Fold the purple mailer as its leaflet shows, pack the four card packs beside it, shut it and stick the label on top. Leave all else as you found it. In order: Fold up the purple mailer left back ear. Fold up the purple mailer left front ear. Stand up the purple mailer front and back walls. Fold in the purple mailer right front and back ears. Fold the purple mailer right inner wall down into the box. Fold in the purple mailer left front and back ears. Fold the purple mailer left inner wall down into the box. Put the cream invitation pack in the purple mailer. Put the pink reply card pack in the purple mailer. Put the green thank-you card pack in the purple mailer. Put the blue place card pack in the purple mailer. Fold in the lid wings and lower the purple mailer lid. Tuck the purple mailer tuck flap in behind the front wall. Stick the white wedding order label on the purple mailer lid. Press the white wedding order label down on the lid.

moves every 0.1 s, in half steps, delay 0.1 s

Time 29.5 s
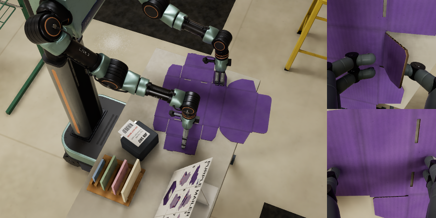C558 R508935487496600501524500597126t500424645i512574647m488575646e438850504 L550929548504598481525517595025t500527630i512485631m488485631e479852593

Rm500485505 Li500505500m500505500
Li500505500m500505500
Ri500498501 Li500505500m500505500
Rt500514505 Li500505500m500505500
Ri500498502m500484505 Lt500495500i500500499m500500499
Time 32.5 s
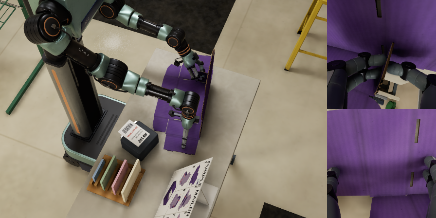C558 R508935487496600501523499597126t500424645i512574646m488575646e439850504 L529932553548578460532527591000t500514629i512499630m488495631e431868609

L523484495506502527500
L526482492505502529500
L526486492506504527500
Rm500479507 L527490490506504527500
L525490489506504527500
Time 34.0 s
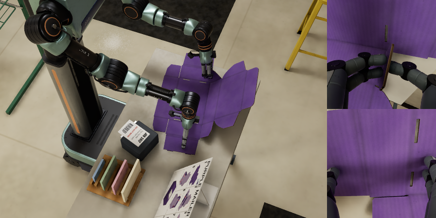C558 R508935487496600502523499597126t500424645i512574647m488574647e438851504 L537926552515593465526530592002t500516630i512499630m488495633e457865605

Rt500516505 L499498504500500500500t500504499i500494500m500495499
Rt500516506 L489486509t500512500i500483501m500484499
Rt500517506 L474472515t500517500i500482501m500483499
L459470522503500503500t500517500i500484500m500486499
Rm500478506 L445480532508500507500t500508500i500491500
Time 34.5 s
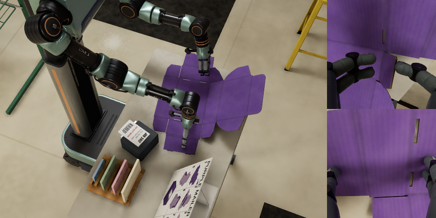C558 R508935487496600502523499597126t500423645i512573647m488574646e438851504 L530920557514593466526530592037t500533630i512480631m488479631e450867609

Ri500501500 L435500542515502513500t500497501
Rt500518506i500501500 L425518547521502518500t500491500
Rm500478507 L421528547523502518500t500491500
L419532547521502518500
L419542540515502513500
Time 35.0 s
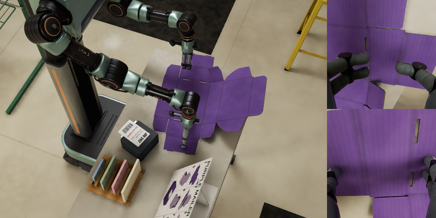C558 R508935487496600502523499597126t500424645i512574647m488575646e438850504 L509924571500598482524517596034t500527630i512476631m488476631e437869613

Ri500499500 L430548527508502507500
L456536513505500504500
Rm500477506 L489512501
hold
hold
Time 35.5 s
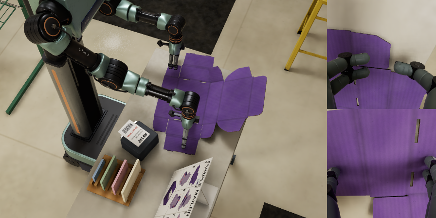C558 R508934487496600502523499597126t500424645i512574646m488575646e438850504 L498931575497599486523514596034t500526630i512476631m488476631e428868615

hold
Rm500477506
hold
Rt500518506m500476506 L505502497
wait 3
L499514496499500504500
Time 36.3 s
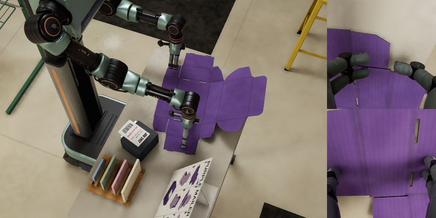C558 R508935487496600502523499597126t500424645i512574646m488574646e438851504 L498931575497599486523514596034t500526630i512476631m488476631e428868615

L497526495498498506500
L498530493500498506500
L496528492499498504500
Ri500500501 L497518491499498504500
L497508489
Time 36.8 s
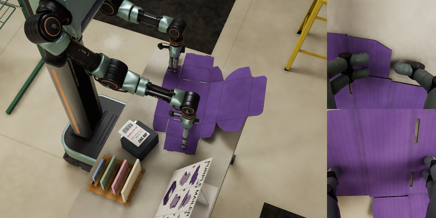C558 R508935487496600502523499597126t500424645i512574646m488574646e438851504 L497937574494599485521516596033t500526630i512476631m488476631e430868615

L501502485
Rm500476507 L500502487
L500502487
Rm500475507 L501502485497500501500
Ri500499500 L500498487t500497500
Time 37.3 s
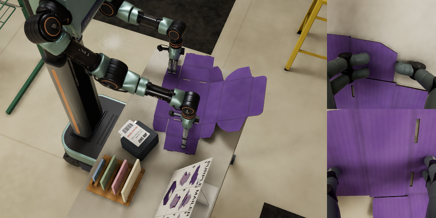C558 R508934487496600502523499597126t500424645i512574647m488574647e438850504 L496937572493599485521516596036t500528630i512476631m488476631e430868613

L501494490499500502500
Ri500500499 L501492492t500494498
L503488492
Rm500475506 L502480488499500502500t500493497
L501472484497500503500t500493497
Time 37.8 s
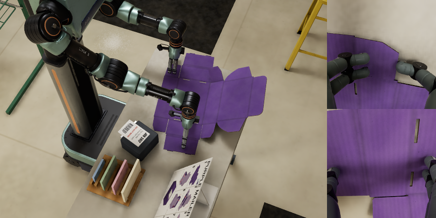C558 R508934487496600502523499597126t500424645i512574646m488574647e438851504 L496935572492598484521517596036t500529631i512476631m488476631e429868613

L501468479496500505500t500492497
L498466474495500509500
L498468470492500510500t500492497
L498472468492500512500t500492498
L497478465492500512500t500493499
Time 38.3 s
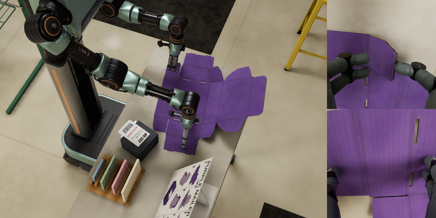C558 R508934487497600502523499597126t500424645i512574646m488574647e438851504 L495926569487597480520522596033t500525628i512476631m488476631e432868611

L497482465492500512500
Ri500500501 L498484463494500513500t500498502
L499488470494498511500t500501502
L506486496494498506500t500502503
L510490527494500504500t500503502
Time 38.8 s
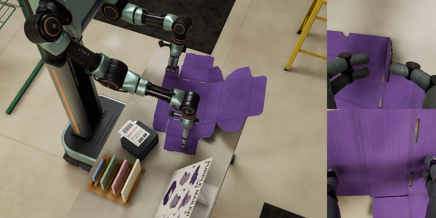C558 R508934487496600502523499597126t500424645i512574647m488574647e438851505 L494920561478594474516530594028t500520628i512476631m488476631e435868609

L515516549490498505500t500504501
Ri500499500 L518546554488498504500t500504500
L514564540
L507566517500500500500
L499546485504500499500
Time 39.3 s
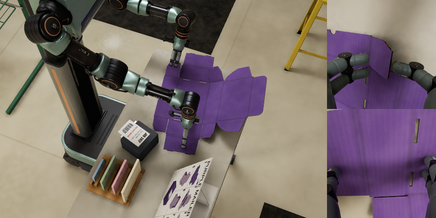C558 R508934487496600502523499597126t500424645i512574647m488574647e438851504 L497930573475591467514537592033t500525629i512476631m488475631e440868624

L494522460503500497500
L491502457498498487500
L491492465493496477500
L493486477488494473500
Ri500499500 L494482479486490472500
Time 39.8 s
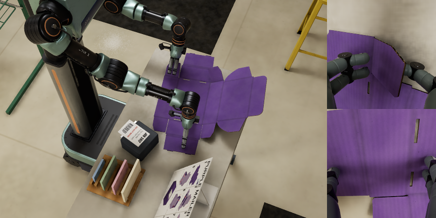C558 R508934487496600502523499597126t500424645i512574647m488574647e438851504 L494933565487593464517537591033t500525629i512476631m488475631e429868619

L494476466489488484500
L494474456493488496500
L498486468
L503496486499498502500
hold
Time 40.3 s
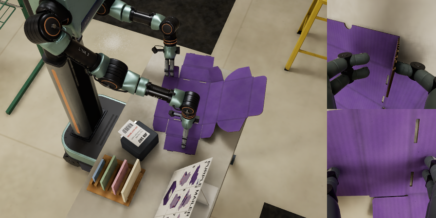C558 R508934487496600502523499597126t500424645i512574646m488574647e438851505 L493927558500590457513542590034t500526630i512476631m488475631e421867614

Lt500499500
hold
L504502495
L503502497i500505500m500505500
L504504499499500496500
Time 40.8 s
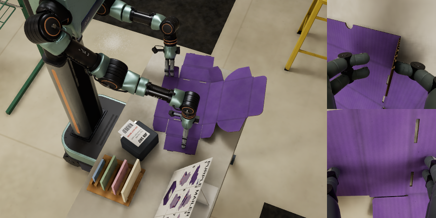C558 R508934487497600502523499597126t500424645i512574646m488574647e438851504 L493927558500590457513543589034t500526630i512476631m488476631e421867614

L504506501499502491500i500505500m500505500
Rt500518505 L503508503500502494500i500505500m500505500
L503508505502502494500i500505500m500505500
L503508503504500495500i500505500m500505500
L504506501506500494500i500505500m500505500
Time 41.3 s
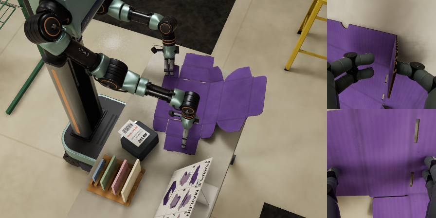C558 R508934487497600502523499597126t500424645i512574646m488574647e438851504 L493928560505590457517542589025t500526630i512484631m488484631e418867616

Ri500499501 L503506503507500492500i500505500m500505500
L503504503506500494500i500505500m500505500
Li500505500m500505500
L503502497501500498500i500505500m500505500
Rt500519506 Li500505500m500505500
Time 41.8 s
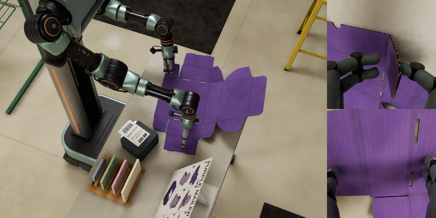C558 R508935487497600502523499597126t500424645i512574647m488574647e438851504 L493929562509592461519537591019t500526630i512490631m488490631e416866614

Lt500494499i500500499m500500499
Lt500492498i500501498m500501498
Lt500490497i500502498m500502498
Lt500491496i500504497m500504497
Lt500494497i500503498
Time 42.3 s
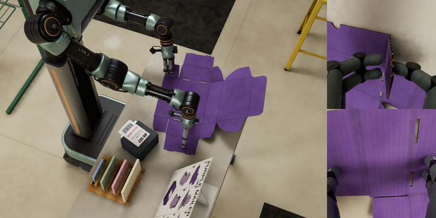C558 R508934487497600502523499597126t500424645i512574647m488574647e438851504 L493929562510591461519537591006t500518628i512495629m488494629e415866615

Lt500494498i500505499m500505499
Lt500495499
L508498494503502503500t500495499i500504500m500505500
L515494492505504510500t500494498i500505499m500505498
L524492491506506513500t500493498m500506498
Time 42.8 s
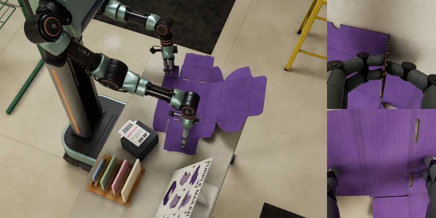C558 R508934487497600502523499597126t500424645i512574647m488574647e438850504 L493929562508592462520536591000t500514628i512498629m488498629e418866614

L528490491509506509500i500505498
Rt500520507 L527490488511506510500t500493497
Ri500498500 L530492487511506516500
L531494489509504522500
Rt500519506 L533494490511504525500
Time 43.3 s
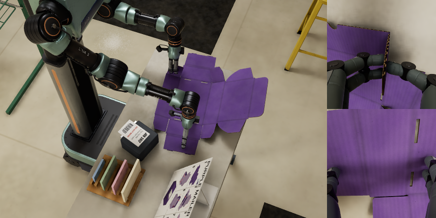C558 R509934487497600501525499597126t500425646i512574646m488574647e439850504 L498926561493595470520531593000t500514629i512498629m488498630e432868609

L532496487511504523500
L534500488509504522500
L534504488507504523500
Rt500518506 L534506488505504523500
Rt500517505 L531508489506504521500
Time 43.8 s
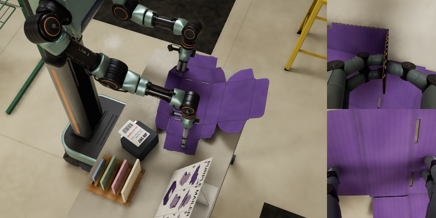C558 R509934487497600501526500597126t500425646i512574646m488574647e439850504 L504925559472593478517527595000t500514629i512498629m488498630e452866604

L528512491504502520500
L527514490504502520500
L526516492504502518500
Rt500517505i500498501 L526520492503502516500
L526524492503502516500
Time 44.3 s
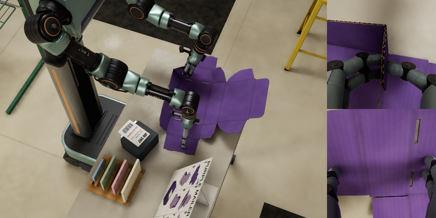C558 R509934487497600501526499597126t500425646i512574646m488574647e439850504 L509927558456588483514525596000t500514629i512497630m488499630e465862601

Rt500516505 L523530493502502513500
Rm500474507 L523532493501502511500
L517526493i500509496m500505496
L505510497498500493500
R478542503502496507500i500499502 L496498501496498482500
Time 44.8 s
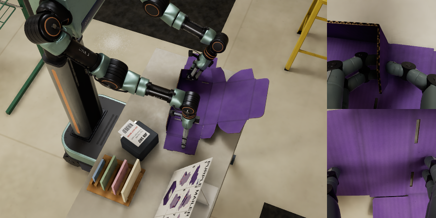C558 R509934487497600502526499597126t500425646i512574646m488574647e438851505 L514932556447583485512525596000t500514629i512496630m488498630e478854597

L489492503495498477500
Ri500498501 L485488501494498473500
Rt500515505 L483486501492498468500
L480488502491498465500
L478490501492496466500
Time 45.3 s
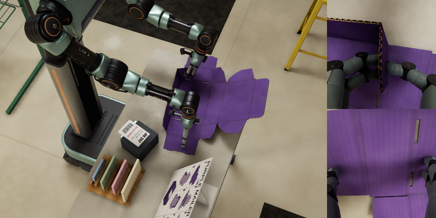C558 R509934487497600502526499597126t500425646i512574647m488574647e438851504 L512929557467592480516526595000t500514629i512496631m488499630e460864602

Rm500475506 L479490499492496468500
L481490500493498470500
Ri500498500 L490494499496500482500
hold
Rt500515504 L504498495500500500500i500508494m500504498
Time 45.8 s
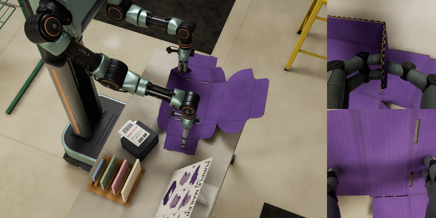C558 R509934487497600502526499597126t500424646i512574647m488574647e438851504 L507926559495596473521527594000t500514629i512497631m488499629e438868606

hold
L503500497t500493496i500507494m500503498
Rt500515505 L503500499t500497498i500503498m500502499
L504498501t500501500i500499500m500500499
L503498503t500502500i500498500m500498500
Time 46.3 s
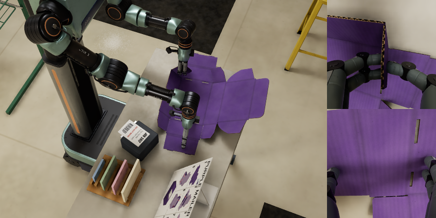C558 R509934487497600502526499597126t500424645i512574646m488574647e438851504 L507926559495596473521527594000t500515630i512497631m488499629e438868607

Ri500499501 L503500503t500503500i500497500m500496500
Rt500516506m500476506 L503500503t500504499i500496499m500495500
L504500501499498502500t500509500i500485500m500485501
L515488501t500518499i500483499m500482501
L529472501t500524506i500476505m500476506
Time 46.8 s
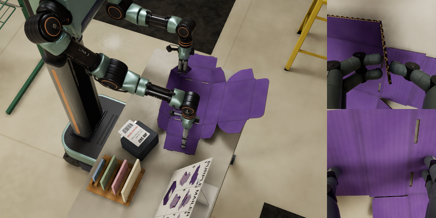C558 R509934487497600502526499597126t500424645i512574647m488574647e438851504 L508925560494596473520528594018t500523630i512487631m488489630e440868608

L542462508500490506500t500527514i500472515m500471516
L545460517497476516500t500525514i500470515m500469515
L537470527494460525500t500515509i500479509m500478509
Rm500476506 L530480535494450532500t500503503i500488502m500488502
L525486538493446534500i500495500
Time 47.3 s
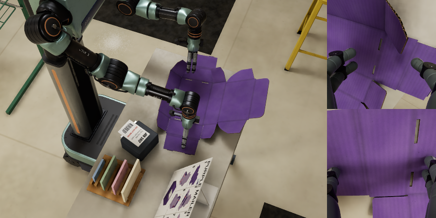C558 R509934487497600502526499597126t500424645i512574647m488574647e438851505 L517916566488594468494532595092t500558645i512449647m488449647e454867618

L525484538493444534500
Rm500477506 L523486537492444535500
L524486535492444535500m500499500
L523486537493444534500
Rt500515505 L525486538493444534500
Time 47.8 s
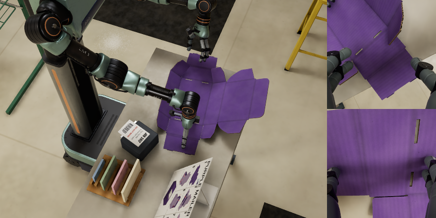C558 R509934487497600502526499597126t500424645i512574647m488574647e438851504 L523911577480586452438526574092t500555645i512446647m488446646e462862636

L523486537492444535500
Ri500499500 L521486537492446535500
L514492522496464524500
L507498504
L503502497500498500500
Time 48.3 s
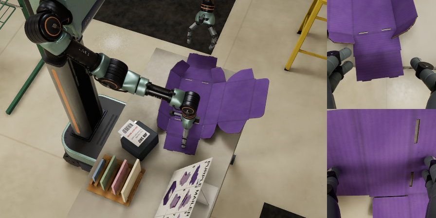C558 R509934487497600502526499597126t500424645i512574647m488574647e438851504 L528908586481577439408508539092t500555645i512446647m488446646e465858647

hold
L502500494
R478540503
R482532503502498507500m500478506
R487522502501498504500
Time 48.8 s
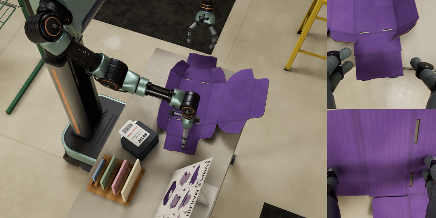C558 R509934487497600502526499597126t500424645i512574646m488574647e438851505 L528908586482577439408509539092t500555645i512446647m488446646e464858647

R491512501501500503500
R495500503502500501500t500514504
R495500503501500498500m500480505
R495504503500500500500t500508502i500501500m500487502
Rt500504501m500493501
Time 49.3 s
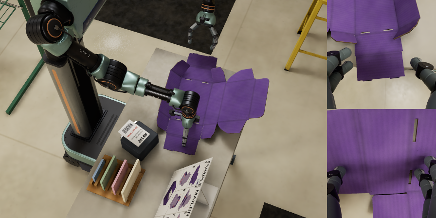C558 R509933487498600502526499597117t500434648i512574647m488561651e436852506 L528908585481577439408508539092t500555645i512446647m488446646e464858648

R494506500t500501501m500496501
Rt500499500m500499500
Rt500497499m500502499
R496508499503500509500t500495498m500505499
R498506499506500519500t500493497m500507498
R496506499505500516500t500493497m500509498
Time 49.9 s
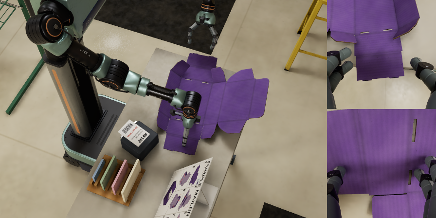C558 R509933487492600504526498597122t500430647i512575647m488563650e442847503 L528908585482577439408509539092t500555645i512446647m488446646e464857648

R496506501501500509500t500494497m500510497
Rm500509497
Rt500498500m500507498
Rt500500501m500505498
R494498500t500502501m500503499
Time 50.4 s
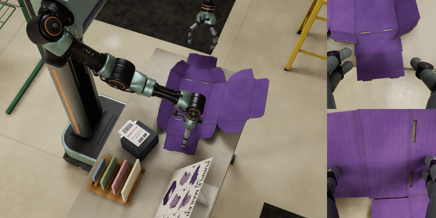C558 R509934487488599505526499597126t500424645i512575647m488575646e445845501 L528908585481577439408508539092t500555645i512446647m488446646e464857648

Re494518504 L498498499e504510501
Rt500502501m500499500e491532508 Le504518506
R497498501m500498501e491542509 L496496499e505524510
Rt500502501e491544509 Le507526511
Rm500498501e493544508 L498498499e507528511
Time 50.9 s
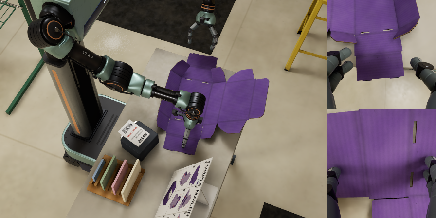C558 R509934487488599504526499597126t500425646i512575647m488575646e442851503 L528908585482577439408508539092t500555645i512446647m488446646e465861650

Re496540507 Le508526509
R497500501e496534505 L498498499e508522507
Re499526504 Le507520504
L498500499
Rm500498500
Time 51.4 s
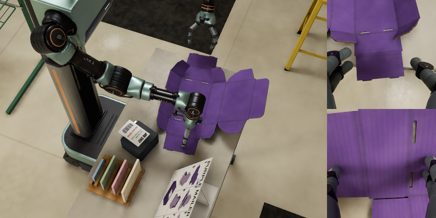C558 R509934487488599504526499596126t500425646i512575647m488575646e440862505 L528908585482577439408508539092t500555645i512446647m488446646e466867653

hold
R496500499
L496498499
Rt500501500
Rm500500501
R499500497 B499501499
R504500495 L499498497500498500500 B498503497
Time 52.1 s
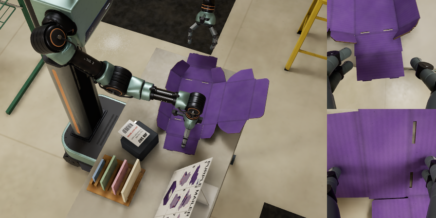C558 R509934487488599505526499597126t500426645i512575647m488574647e440862505 L528908585481577439408508539092t500555645i512446647m488446646e466867653

R506500494500498500500t500501501 L499498496 B496506495
R509500492500496500500t500501501 L500500494500496500500 B494508493
R511500491 L500500494 B493510492
R514500490501496498500 L501498492500496500500 B493511491
R514500490 L501498490500496500500 B492512490
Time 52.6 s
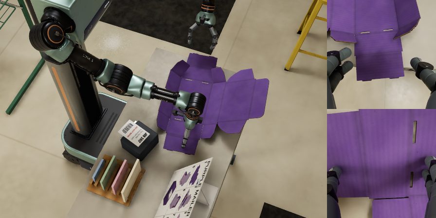C558 R509934487487599505526499596126t500426646i512575647m488574647e441858506 L528908585481577439408508538092t500555645i512446647m488446646e467868655

R516502489500496500500 L501498490500496500500 B492511489
R515500488500496500500e527472482 L501498492500496500500 B492511490
R512500489500496500500t500501500 L501498492 B493510491
R509500491 L501498492500498500500 B494509492
R506500494500498500500m500500499 L500498494500496500500 B496507494
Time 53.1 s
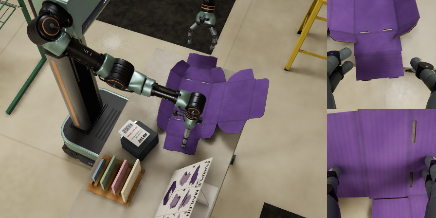C558 R509934488487599504526499596126t500426646i512575647m488574647e444851507 L528908585481577439408508539092t500555645i512446647m488446646e469869658

L499498496 B497505496
R499500497
hold
hold
hold
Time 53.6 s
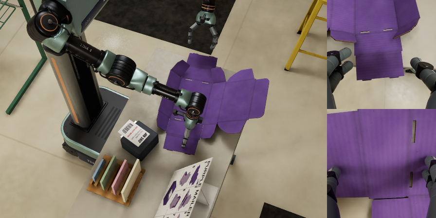C558 R509934487487599504527499596126t500426646i512575647m488574646e445848507 L528908585481577439408508538092t500555645i512446647m488446646e469870659

hold
R497494501498500493500t500502501m500499501
R497492501499498485500
R495492503499498485500m500500501
Rt500499500
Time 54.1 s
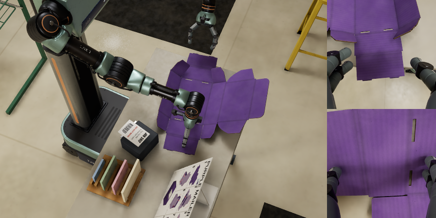C558 R509933488494600504526498597126t500427646i512575647m488574647e438857511 L529908585481577439408508538092t500555645i512446647m488446646e469870659

hold
Rt500498499
hold
R496498499
hold
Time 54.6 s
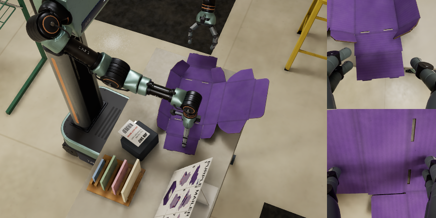C558 R509933488496600503526498597126t500425646i512575647m488574647e438858511 L529908585481577439408508538092t500555645i512446647m488446646e469870659

R494498498
R497498497
hold
R498498499
hold
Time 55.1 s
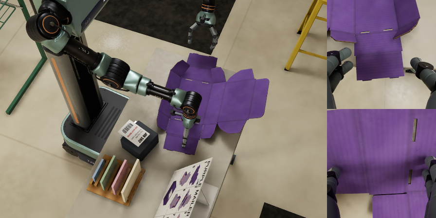C558 R509933487496600503526498597126t500425645i512575647m488574647e438858511 L529908585481577439408508538092t500555645i512446647m488446646e469870659

hold
L496496499
R496496501e499514502 Le506510500
Re499528504 L498496499e509520505
Re499536504 Le513524506
Re501534504 Le513524506
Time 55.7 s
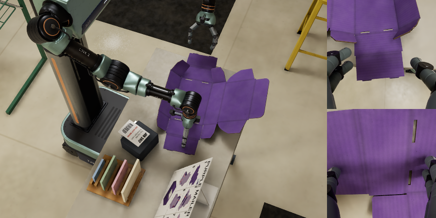C558 R509933487496600503526498597126t500425645i512575647m488574647e437863512 L529908585481577439408508538092t500555645i512446647m488446646e471873660

R498498499e501536503 Le513526506
Re503532503 Le513526506
Re504528501 L496498499e511522504
Re504520501 Le508518503
R497500501
